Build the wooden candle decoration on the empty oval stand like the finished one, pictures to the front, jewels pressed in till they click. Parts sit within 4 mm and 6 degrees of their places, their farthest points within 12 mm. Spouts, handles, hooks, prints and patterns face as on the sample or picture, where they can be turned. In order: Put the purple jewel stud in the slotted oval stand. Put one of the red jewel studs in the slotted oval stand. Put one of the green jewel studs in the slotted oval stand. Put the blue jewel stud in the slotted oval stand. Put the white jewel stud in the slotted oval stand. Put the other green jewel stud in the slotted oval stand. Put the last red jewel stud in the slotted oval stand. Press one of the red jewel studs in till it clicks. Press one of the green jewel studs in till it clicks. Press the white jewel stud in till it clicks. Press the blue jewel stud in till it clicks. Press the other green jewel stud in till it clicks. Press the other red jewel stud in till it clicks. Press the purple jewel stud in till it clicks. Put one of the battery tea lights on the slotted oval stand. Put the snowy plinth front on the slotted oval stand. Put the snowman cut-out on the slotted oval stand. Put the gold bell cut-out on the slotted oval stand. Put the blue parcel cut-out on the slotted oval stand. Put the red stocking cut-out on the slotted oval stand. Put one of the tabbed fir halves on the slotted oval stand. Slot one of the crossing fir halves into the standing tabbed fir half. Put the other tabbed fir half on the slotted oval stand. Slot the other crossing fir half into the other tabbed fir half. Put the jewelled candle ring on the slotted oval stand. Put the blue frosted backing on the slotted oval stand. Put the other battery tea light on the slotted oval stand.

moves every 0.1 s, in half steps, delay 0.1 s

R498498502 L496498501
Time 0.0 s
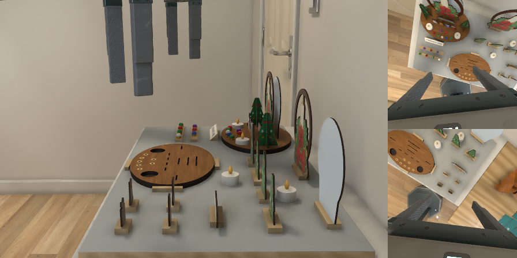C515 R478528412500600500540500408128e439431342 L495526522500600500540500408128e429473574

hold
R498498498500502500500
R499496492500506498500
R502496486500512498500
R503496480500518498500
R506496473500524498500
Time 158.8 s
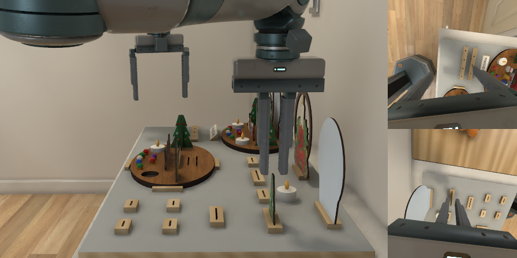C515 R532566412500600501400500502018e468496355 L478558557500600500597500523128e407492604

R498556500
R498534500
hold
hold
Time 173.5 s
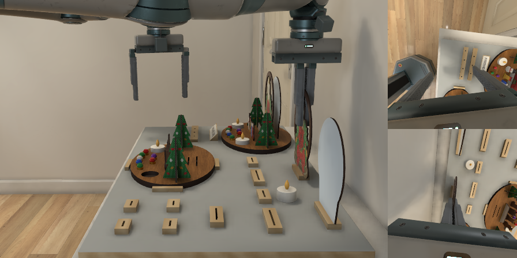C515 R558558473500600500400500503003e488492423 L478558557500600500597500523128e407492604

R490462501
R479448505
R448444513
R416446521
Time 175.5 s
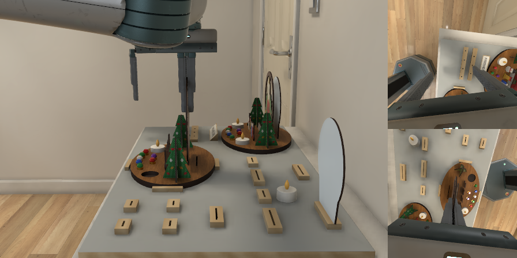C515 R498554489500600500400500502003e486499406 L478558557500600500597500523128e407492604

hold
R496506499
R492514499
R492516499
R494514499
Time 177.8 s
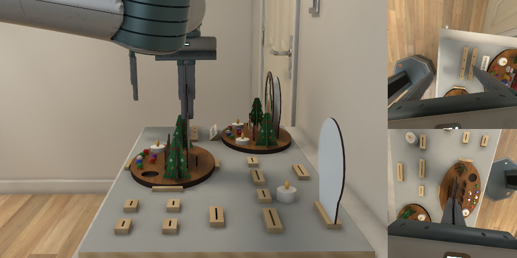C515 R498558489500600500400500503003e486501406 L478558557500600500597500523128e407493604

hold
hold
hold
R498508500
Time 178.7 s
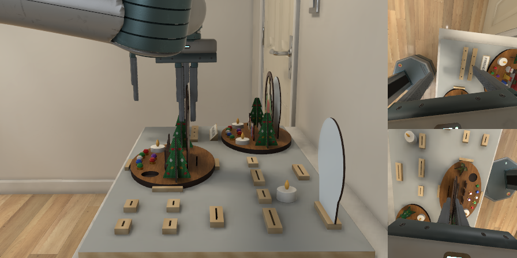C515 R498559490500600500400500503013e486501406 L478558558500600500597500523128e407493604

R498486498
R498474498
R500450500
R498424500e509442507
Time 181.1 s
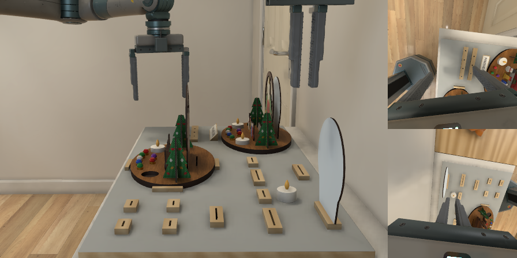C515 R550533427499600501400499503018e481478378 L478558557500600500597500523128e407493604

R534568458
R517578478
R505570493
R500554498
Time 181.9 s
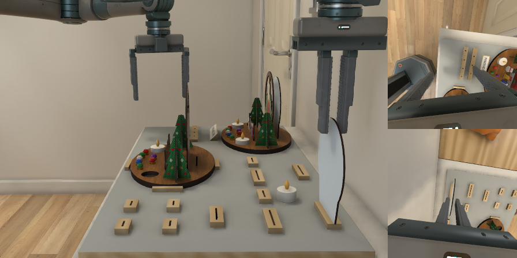C515 R556549420500600500400500503018e481485378 L478558557500600500597500523128e407493604

R496498501
hold
R496498501500500500482
hold
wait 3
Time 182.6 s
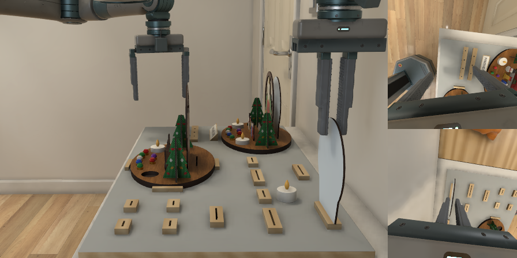C515 R556549420500600500400500503010e481485378 L478558557500600500597500523128e407493604

hold
R496494501
R496488501
R496476501
R493460507
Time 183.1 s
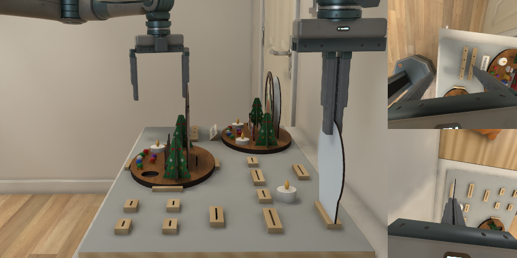C515 R556548420500600500400500503002e481485378 L478558557500600500597500523128e407493604

R487448519
R472444547
R456446575
R440458603e509482525 Le504500497
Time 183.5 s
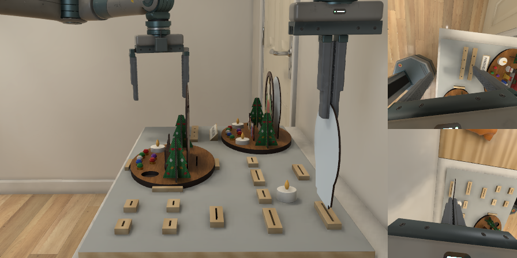C515 R552540427500600500400500503002e481482379 L478558557500600500597500523128e407493604

R430470618
R423482627
R420488631
R420492633
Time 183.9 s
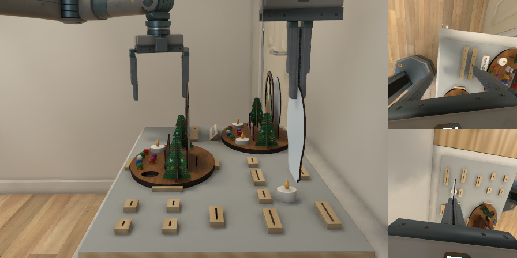C515 R543538443500600500400500503002e483480383 L478558557500600500597500523128e407492604

R422494633
R422496633
R420496631
R414496628
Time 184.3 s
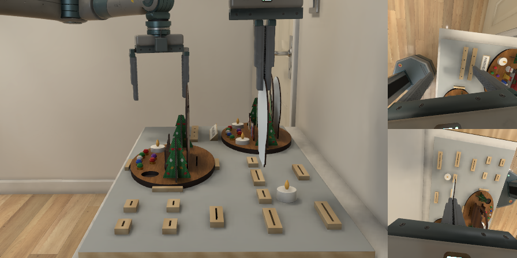C515 R530537466500600500400500503002e485480392 L478558557500600500597500523128e407492604

R411494623
R407494607
R405494590
R408498566
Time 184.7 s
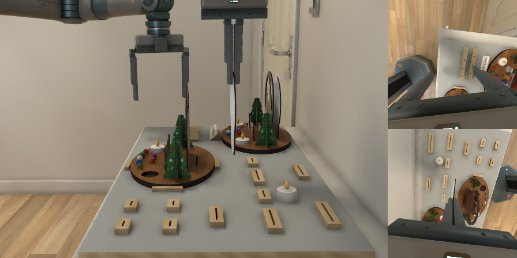C515 R518537480500600500400500503002e487481402 L478558557500600500597500523128e407492604

R415504549
R423520536
R432534529e502518516
R449542519e501522510
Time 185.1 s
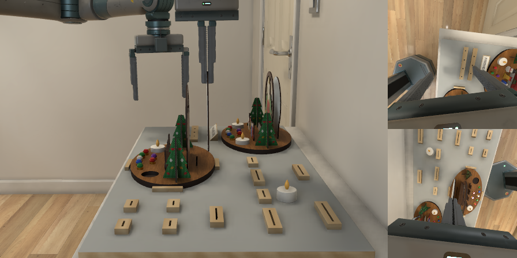C515 R506539487500600500400500503002e488482405 L478558557500600500597500523128e407492604

R468538512e501518508
R483526506
R492514501
hold
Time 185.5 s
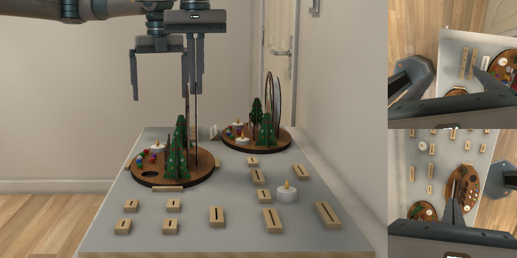C515 R503544489500600500400500503002e488484405 L478558557500600500597500523128e407493604

hold
hold
R494506499
R492514501
R492516501
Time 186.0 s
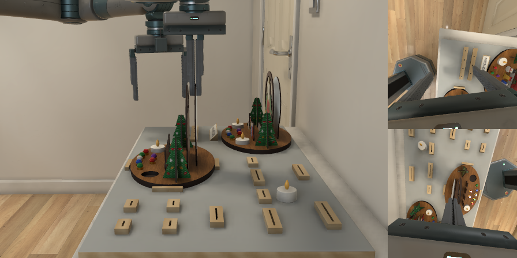C515 R502545489500600500400500503002e488485405 L478558557500600500597500523128e407493604

R494512501
R498504500
R502502498
R506502499
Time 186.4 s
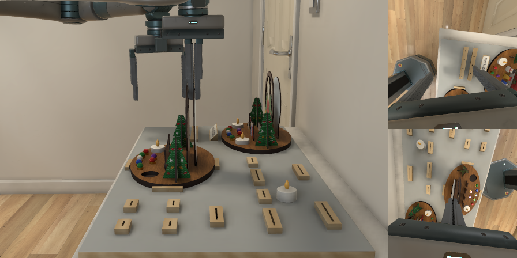C515 R502546489500600500400500503002e488486405 L478558557500600500597500523128e407493604

R508502499
R510502499
R510502499
R510502499
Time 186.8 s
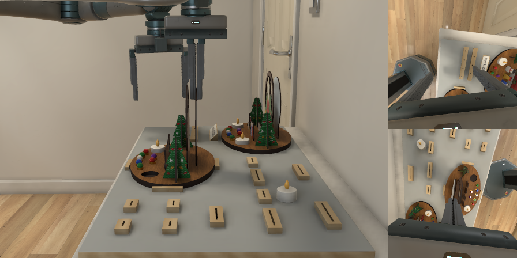C515 R503547489499600500400499502002e488486406 L478558557500600500597500523128e407493604

R508500499
R504502499
R498506500
R494510499
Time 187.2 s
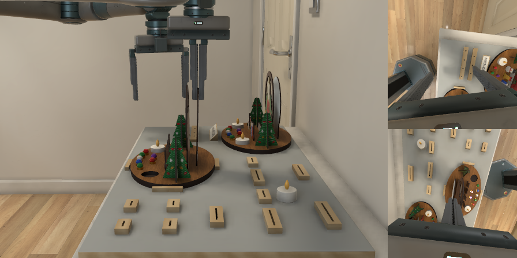C515 R504547489498600500400498502002e488486406 L478558557500600500597500523128e407493604

R490516499
R492516499
hold
hold
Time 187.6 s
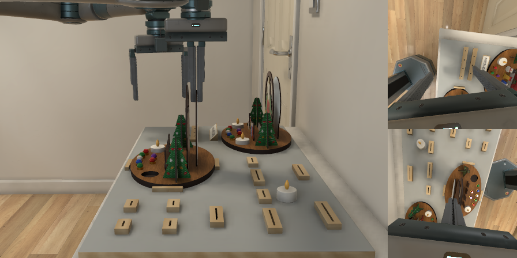C515 R503548489500600500400500503002e488487406 L478558557500600500597500523128e407493604

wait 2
R498510500
R498514500
R498516500
hold
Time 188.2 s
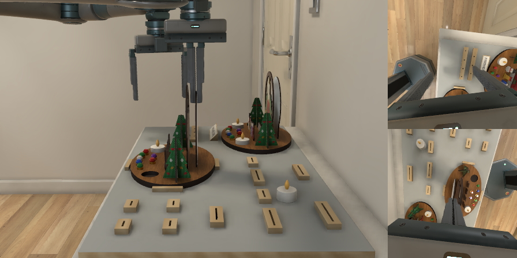C515 R503549489500600500400500503002e488487406 L478558557500600500597500523128e407493604

hold
hold
R498506500
R498502500500500500510
R498500500
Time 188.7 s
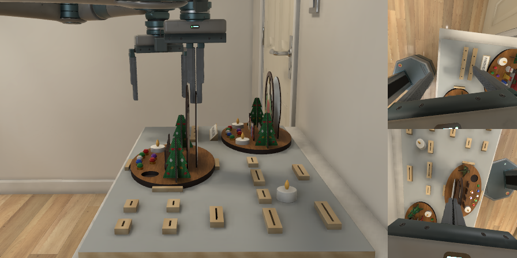C515 R503549489500600500400500503002e488487405 L478558557500600500597500523128e407493604

hold
hold
R496492497
R496486497
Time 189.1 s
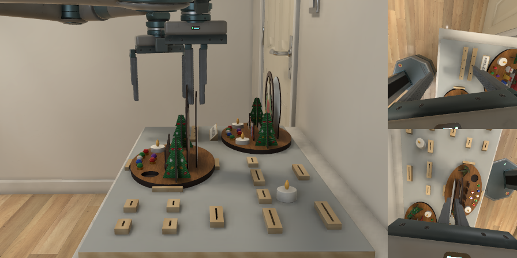C515 R503549489500600500400500502012e488487405 L478558557500600500597500523128e407493604

R498474500
R498448500
R500424498
R508416487
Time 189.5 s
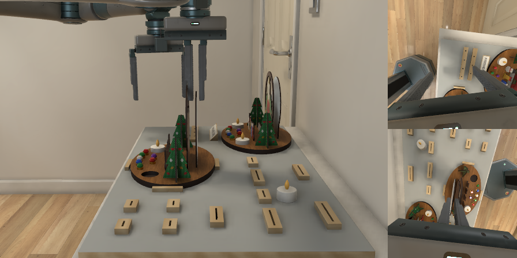C515 R503545489500600500400500503012e488484405 L478558557500600500597500523128e407493604

R520424472500498500540
R529452462500486500540
R534480456500470500540
R537506450500458500500
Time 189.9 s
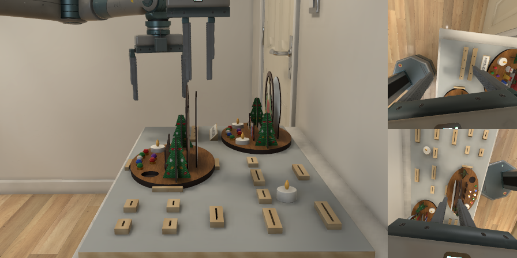C515 R506534484500600500400500497056e487480402 L478558557500600500597500523128e407493604

R541520447500452500500
R546532442500448500500
R551540436498448498500
R554546430498448498500
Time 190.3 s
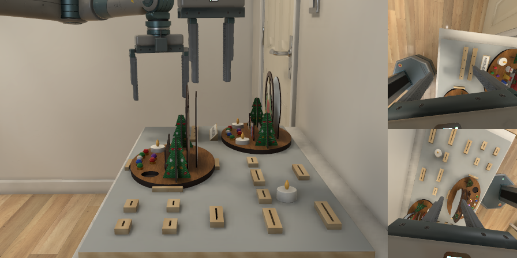C515 R512537477500600500403500475056e486482396 L478558557500600500597500523128e407493604

R556550427500448498500
R556552427500448500500
R558554425500446500500
R558552427500446500500
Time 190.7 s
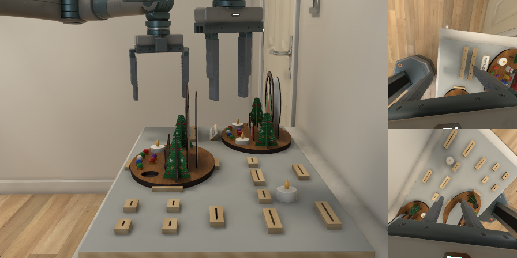C515 R521545467500600500414500450056e485486389 L478558557500600500597500523128e407493604

R558552427500446498500e490514468
R556552427500448498500e493516477
R556552429500448498500
R551552434500448500500
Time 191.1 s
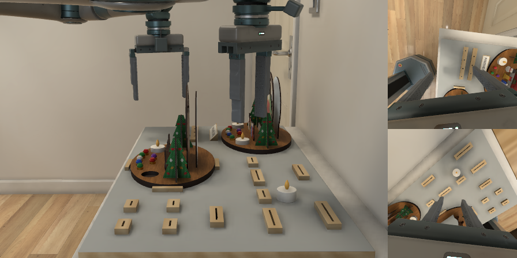C515 R530553456500600500431500428056e483488384 L478558557500600500597500523128e407492604

R546550440500448500500
R544548445498448498500
R539548453498452498500
R534556456498466498500
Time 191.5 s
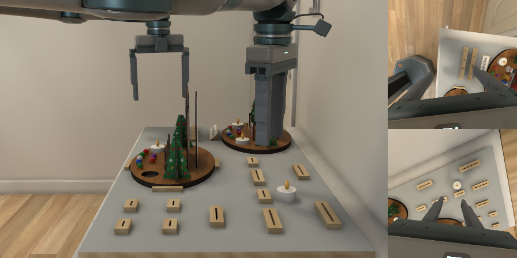C515 R538562446499600500453500412056e482491382 L478558557500600500597500523128e407492604

R532562460
R522558471
R513548481
R503528492
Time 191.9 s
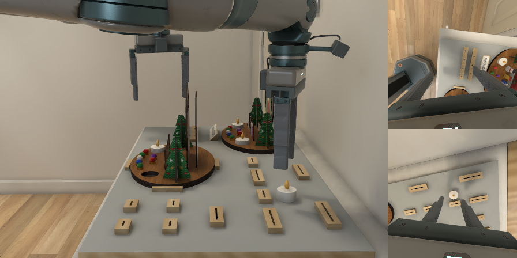C515 R543571440500600500463500407056e481495381 L478558557500600500597500523128e407492604

hold
R498504500
hold
hold
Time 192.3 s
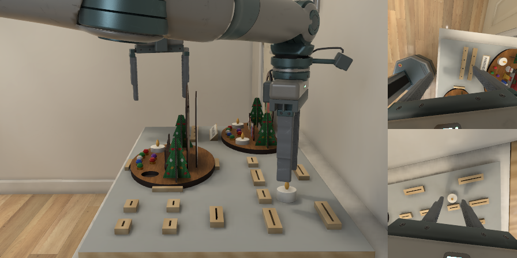C515 R543574440500600500463500407056e481496381 L478558557500600500597500523128e407492604

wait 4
R498496502
hold
hold
R498504502
R498516502
R498532502
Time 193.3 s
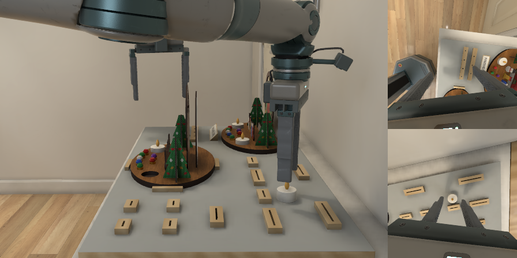C515 R543574440500600500463500407056e481496382 L478558557500600500597500523128e407492604

R498542502
R498542500
R498536500
R498522500
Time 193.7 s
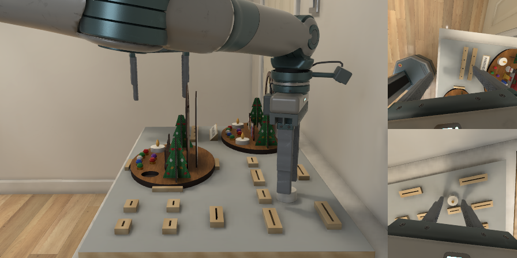C515 R543581440500600500463500407056e481500383 L478558557500600500597500523128e407492604

hold
hold
R496500501500500500495
hold
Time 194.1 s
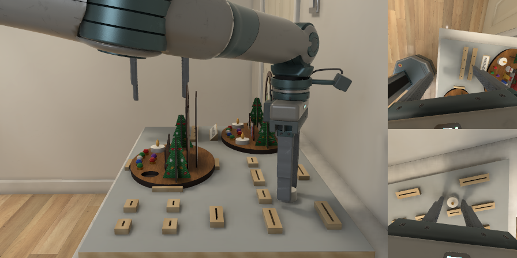C515 R544582440500600500463500407053e481500383 L478558557500600500597500523128e407492604

R496498499500500500495
hold
R498496500500500500495
hold
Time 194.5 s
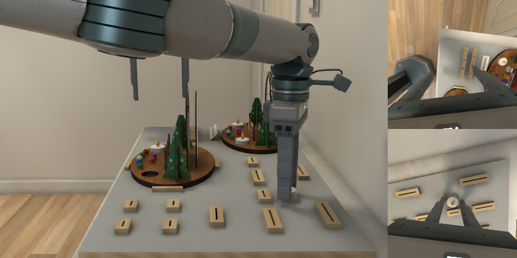C515 R543583440500600500463500407043e481500383 L478558557500600500597500523128e407492604

R498496502500500500495
hold
R498498502500500498495
hold
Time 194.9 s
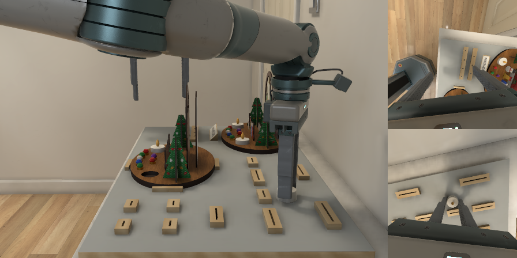C515 R543582440500600500463500407035e481500383 L478558557500600500597500523128e407492604

R498498500500500500495
hold
R498496500
R498488500
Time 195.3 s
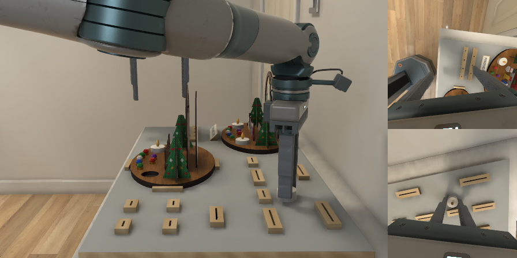C515 R544583440500600500463500407034e481500383 L478558557500600500597500523128e407492604

R496478501
R490458503
R479442509
R453430520
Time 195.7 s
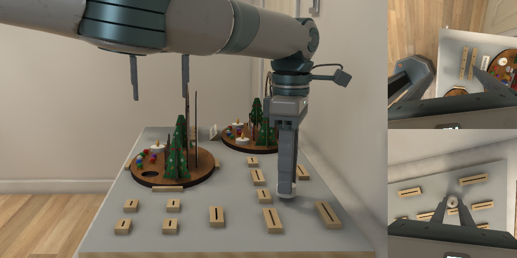C515 R543578440500600500463500407034e481498382 L478558557500600500597500523128e407492604

R423426534
R393430544
R376436552
R365444557
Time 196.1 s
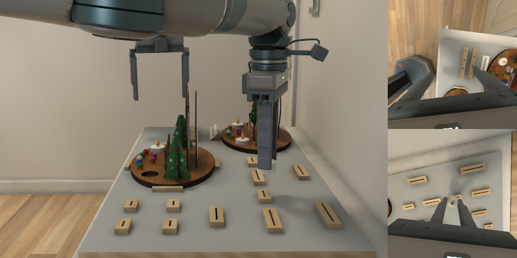C515 R530568446501600500463500407034e480494377 L478558557500600500597500523128e407492604

R361448558
R359452560e502484500
R359452562e507484511
R357454562e510482517
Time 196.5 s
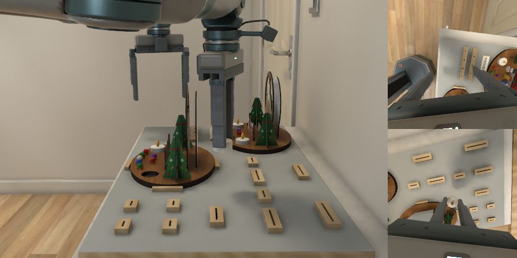C515 R510560455501600500463500407034e479492375 L478558557500600500597500523128e407492604

R359456562
R361464560
R368476555
R387502547
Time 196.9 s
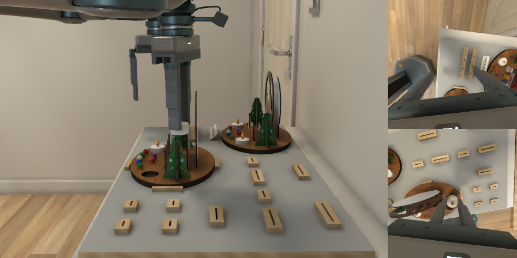C515 R489555464501600500463500407034e481490379 L478558557500600500597500523128e407492604

R410532538
R442564525
R468586514
R485596504
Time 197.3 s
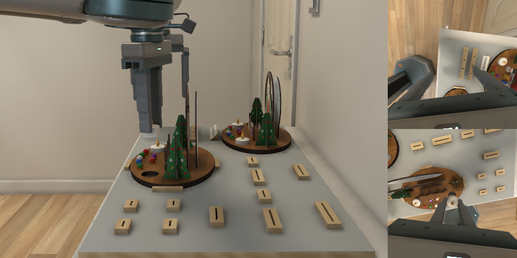C515 R478562469500600500463499407034e482495384 L478558557500600500597500523128e407492604

R494596501
R498580500
R498560500500498498500
R498534500
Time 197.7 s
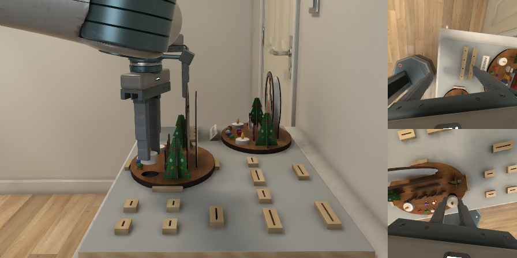C515 R478576469500600500464500407034e481502384 L478558557500600500597500523128e407492604

R498518500
hold
hold
hold
